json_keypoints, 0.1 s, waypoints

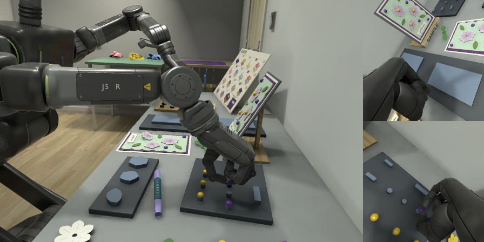R 687 -356 39, 0 0 -100, 100 2 0, 1, tips 18 34 106, 19 56 108, 7 45 63, -10 42 56, -22 42 51. L 503 137 113, 0 0 -100, -82 57 0, 0, tips 21 -44 80, 18 -46 124, 7 -44 75, -10 -40 66, -22 -39 60. Base. Camera 644 -815 325, -11 94 -32, 99 13 3
{"right": {"points": [687.0, -356.4, 158.9, 676.0, -356.5, 38.9, 697.1, -356.1, 38.8], "thumb": [17.8, 34.4, 106.2], "index": [18.5, 55.9, 108.2], "middle": [6.6, 45.2, 62.6], "ring": [-9.7, 42.2, 56.4], "little": [-21.9, 41.7, 50.9]}, "left": {"points": [502.7, 137.7, 233.0, 494.8, 142.9, 112.9, 511.2, 131.4, 113.0], "thumb": [20.7, -44.0, 80.4], "index": [17.7, -45.6, 123.7], "middle": [6.7, -43.6, 74.8], "ring": [-9.9, -39.9, 66.3], "little": [-22.4, -38.6, 59.7]}, "base": [0.0, 0.0, 0.000]}

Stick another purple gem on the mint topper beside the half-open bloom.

{"right": {"points": [686.6, -356.2, 162.5, 676.5, -356.4, 42.5, 696.7, -356.0, 42.5], "thumb": [18.3, 40.6, 102.9], "index": [20.0, 49.9, 104.6], "middle": [6.6, 44.5, 63.0], "ring": [-9.9, 41.6, 57.0], "little": [-21.3, 41.9, 51.3]}, "left": {"points": [502.4, 138.7, 232.4, 495.2, 143.6, 112.3, 511.6, 132.0, 112.5], "thumb": [20.7, -44.5, 80.5], "index": [17.3, -47.6, 124.3], "middle": [6.7, -43.7, 74.9], "ring": [-9.4, -40.3, 66.6], "little": [-22.4, -38.3, 59.5]}, "base": [0.1, 0.9, 0.000]}
